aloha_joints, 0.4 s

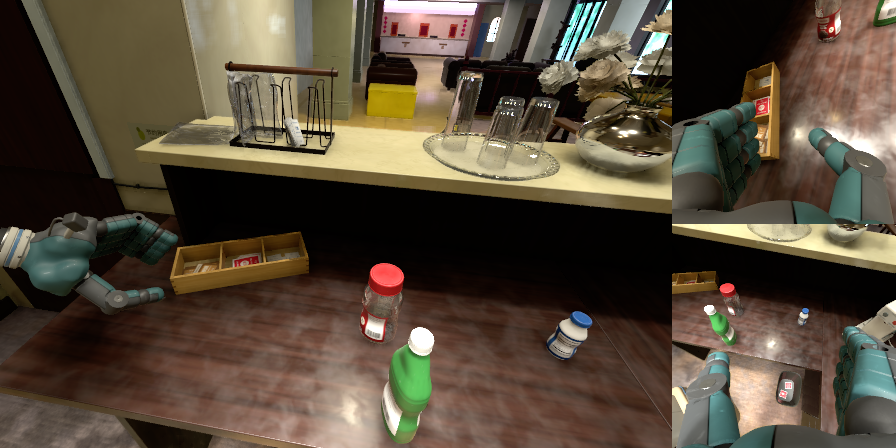R joints 28 64 108 86 -74 73, 592 -305 1129, 56 50 -66, 71 -71 6, 156, tips 0 -96 181, 43 93 184, 14 93 184, -14 93 184, -43 93 184. L joints -58 109 115 95 24 56, 401 501 902, 77 -21 -61, -49 -79 -36, 74, tips 0 50 181, 43 -49 183, 14 -49 183, -14 -49 183, -43 -49 183. Torso joints 514. Camera 320 -49 1317, 62 55 -56, 68 -73 3
[-1.007, 1.903, 2.007, 1.650, 0.419, 0.978, 0.47, 0.000, 0.050, 0.181, 0.043, -0.049, 0.183, 0.014, -0.049, 0.183, -0.014, -0.049, 0.183, -0.043, -0.049, 0.183, 0.491, 1.114, 1.885, 1.497, -1.287, 1.278, 1.00, 0.000, -0.096, 0.181, 0.043, 0.093, 0.184, 0.014, 0.093, 0.184, -0.014, 0.093, 0.184, -0.043, 0.093, 0.184, 0.514]

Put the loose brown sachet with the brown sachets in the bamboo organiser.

[-1.006, 1.910, 2.005, 1.653, 0.413, 0.983, 0.57, 0.000, 0.059, 0.180, 0.043, -0.057, 0.183, 0.014, -0.057, 0.183, -0.014, -0.057, 0.183, -0.043, -0.057, 0.183, 0.489, 1.114, 1.885, 1.498, -1.286, 1.277, 1.00, 0.000, -0.096, 0.181, 0.043, 0.093, 0.184, 0.014, 0.093, 0.184, -0.014, 0.093, 0.184, -0.043, 0.093, 0.184, 0.514]
